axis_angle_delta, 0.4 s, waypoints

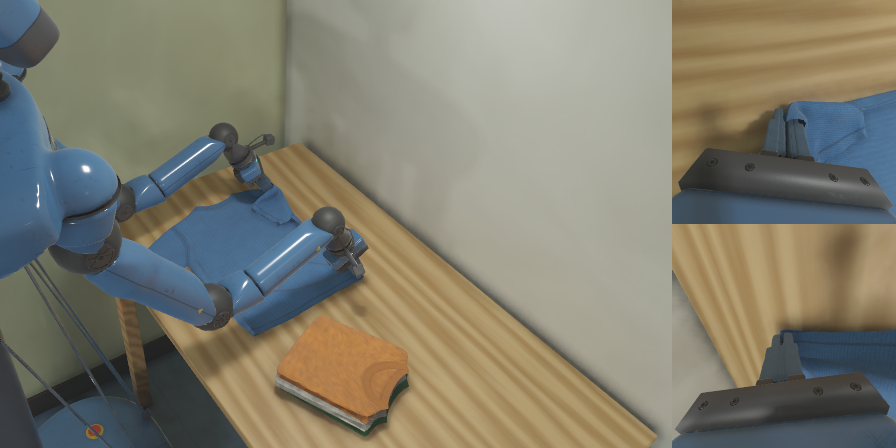R 710 -185 831, 46 0 -89, -89 0 -46, 3. L 707 204 835, 51 -20 -84, -38 -93 -1, 6. Base. Camera -148 -1115 2016, 49 59 -64, 80 -60 6

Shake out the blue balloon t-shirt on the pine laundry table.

right position: 0.7 0.0 -0.9; rotation: -0.15 0.99 0.00 1.4; gripper: 0.3
left position: 0.6 0.1 -0.8; rotation: -0.36 0.59 0.72 2.4; gripper: 0.5
base: 0.0 0.0 0.0
